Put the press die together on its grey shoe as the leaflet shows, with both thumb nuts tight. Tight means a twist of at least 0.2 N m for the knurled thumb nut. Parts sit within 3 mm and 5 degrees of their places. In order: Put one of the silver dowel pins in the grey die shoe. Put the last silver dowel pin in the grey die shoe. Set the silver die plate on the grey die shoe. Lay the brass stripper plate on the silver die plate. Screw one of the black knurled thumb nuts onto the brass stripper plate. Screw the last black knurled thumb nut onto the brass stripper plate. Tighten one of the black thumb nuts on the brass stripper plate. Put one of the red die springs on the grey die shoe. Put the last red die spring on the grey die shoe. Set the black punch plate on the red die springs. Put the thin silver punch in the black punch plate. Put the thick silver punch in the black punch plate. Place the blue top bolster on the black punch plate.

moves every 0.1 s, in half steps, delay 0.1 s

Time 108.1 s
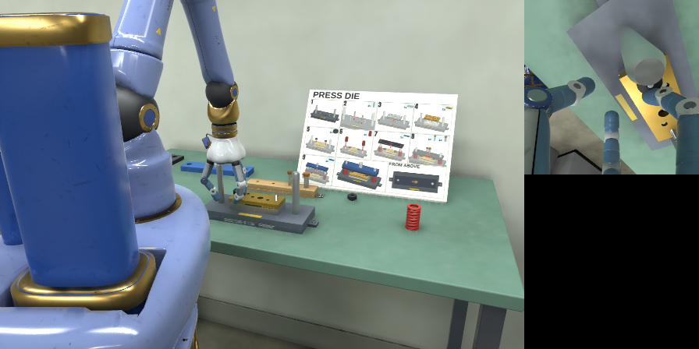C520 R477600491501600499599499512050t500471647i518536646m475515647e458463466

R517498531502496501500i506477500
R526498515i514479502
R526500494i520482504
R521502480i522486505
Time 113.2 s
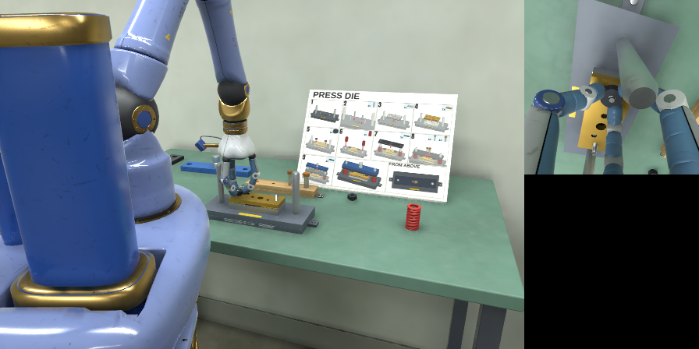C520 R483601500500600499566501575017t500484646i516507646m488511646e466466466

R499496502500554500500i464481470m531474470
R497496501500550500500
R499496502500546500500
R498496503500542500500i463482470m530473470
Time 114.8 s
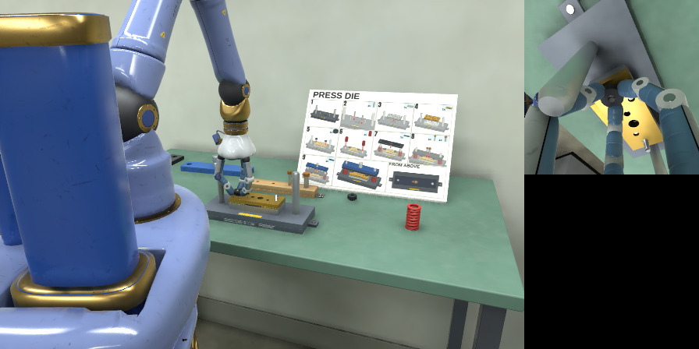C520 R483601499499600499599501513017t500483646i517506646m489511646e462466469

hold
R500500500500500500500t501530480m526467469
Rt501530480i461487470m526467469
Rt501531480m526467469
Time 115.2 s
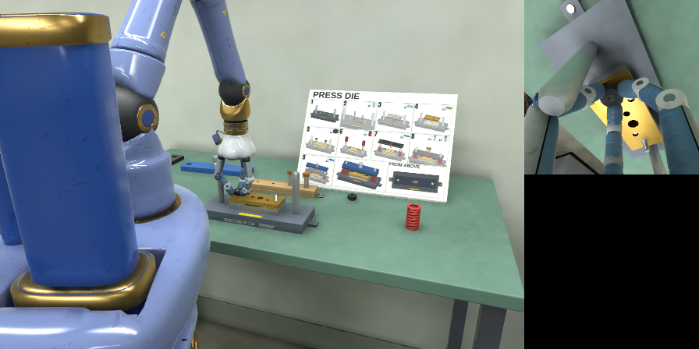C520 R483601500499600499599501515017t500483646i516507646m489511646e462466469

Rt502531480i461488470m525466469
Rt501529481i462486471m526468470
R499498502500498500500t501515492i480492489m514482488
R499496502499486497500t500500499i501498500m501500500
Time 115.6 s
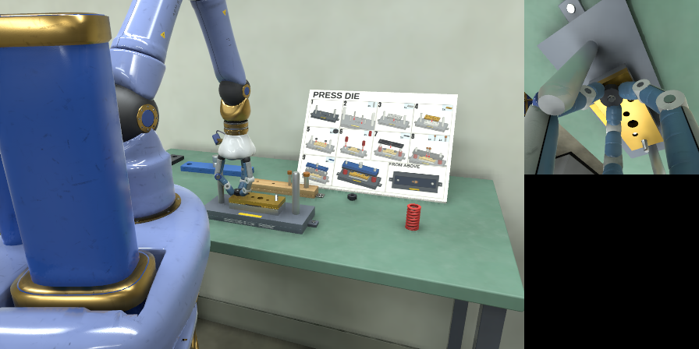C520 R483601500499600499599501515017t500483646i515508646m488510646e462466469

R498496503499476497500t500499500i502499500m500501500
R498496503500472500500t500499500i502500500m499501500
R499498502500460500500t500499500m499501499
R500498500500440500500t500497500i502501500m499501499
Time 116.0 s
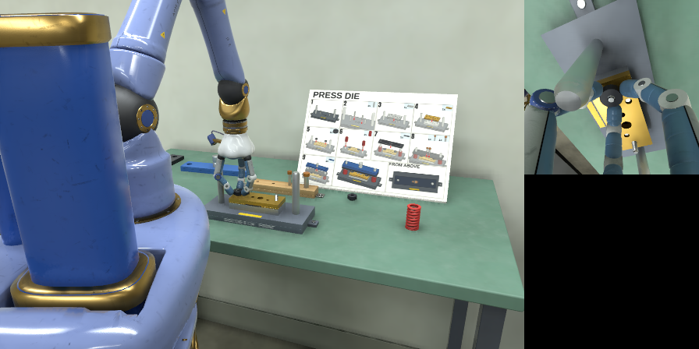C520 R483600500500600499593500537023t500480646i518508646m485512647e462465468

R498498499500426500500t500495500i503503500m494502499
R500500500499424502500t500496500m493501500
R500500500499422502500t500498500m495500500
R500500500499424502500
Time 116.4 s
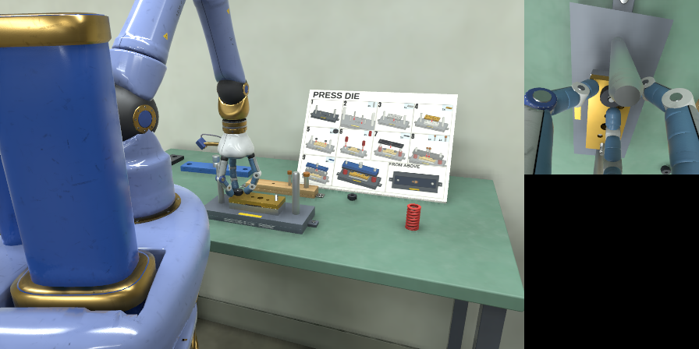C520 R482600500500600499559501581032t500475646i521511646m479513646e466466466

R500500500502442501500i500501500m500499500
Ri500501500
R500500500500494500500
hold
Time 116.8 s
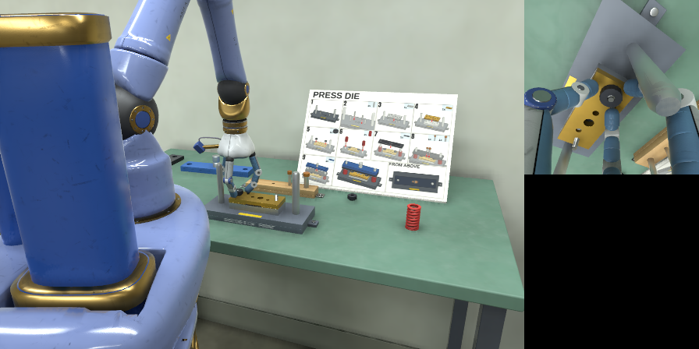C520 R482600500500600499536501593032t500475646i521512646m479513646e468466465

Rm499500500
R501500498500502500500t500504500i496498500m503498500
hold
Rt500504500i496498500
Rt500504500i496498500m503498500
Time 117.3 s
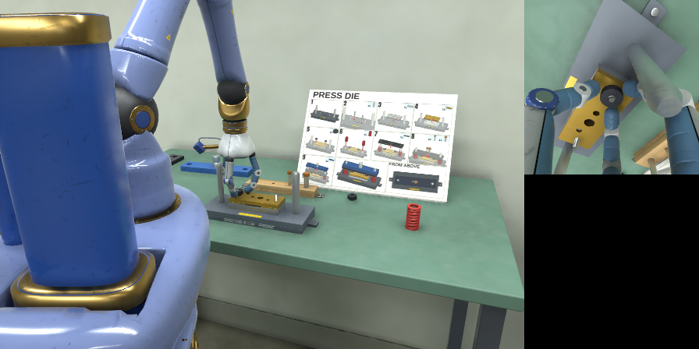C520 R482600500500600499536501593027t500478646i518511647m481511646e468466465

Rt500504500i496497500m503498500
Rt500504500i500500499m503498500
Rt500501500i498499499m500499500
Rt500513493i482490490m516491491
Rt500522488i471483481m526485482
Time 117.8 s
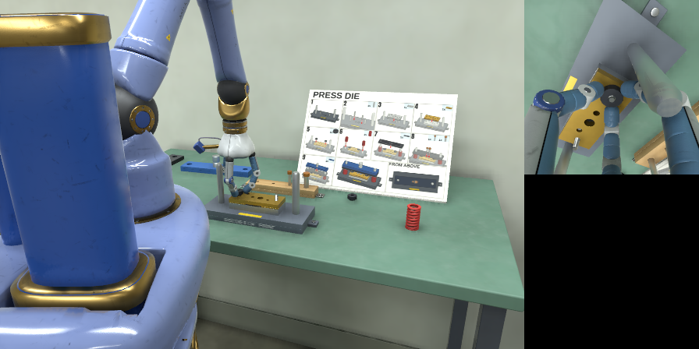C520 R482600500500600499537501593020t500483646i516510646m484509646e468466465

Rt500522487i471483480m527485481
Ri473483481m525485482
R501500498498516499500
R501498498498540499500
R500498500500556500500
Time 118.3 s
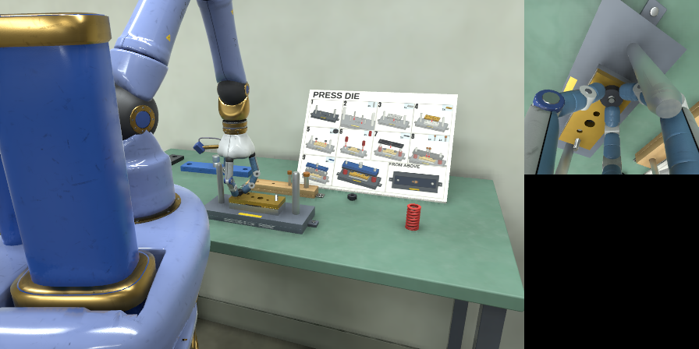C520 R482601500500600498544501590018t500484646i515509646m486510645e467466466

R500498500500562500500t500524486i469482477m526481480
R500498500500560500500t500527483i465483472m527477476
R499498502500556500500t500529480i461483468m528474473
R499498502501552498500t500529481i459485468m525472474
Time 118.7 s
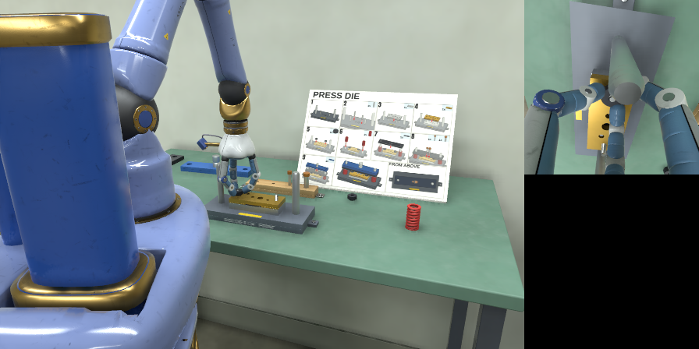C520 R483601499499600498574502567018t500483646i518504646m491514644e465466467

R499498504501548498500i458488469m522470475
R500498500500538500500t500530480i460490470m521467474
R503496495500524500500i464493473m520465474
R502496494500514500500t501530480i464495474m519464474
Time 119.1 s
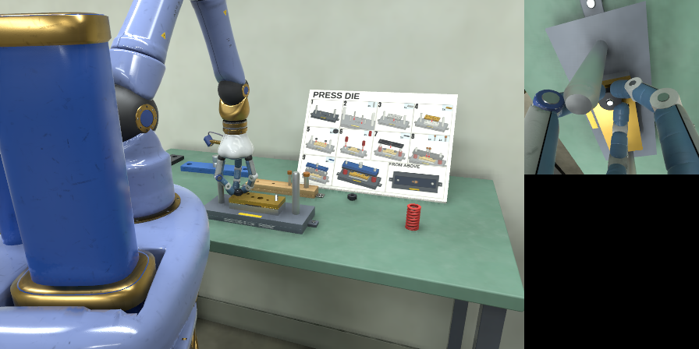C520 R482601501499600499593501537015t500484645i513499644m494517643e462466469

R502496494500512500500t501529480i464496474m518462473
R503496495500514500500t501530480i464497475m517461473
R503496495498514499500t501529480i464498475m516460473
R503496495500520500500t501529480i463499475m515458472
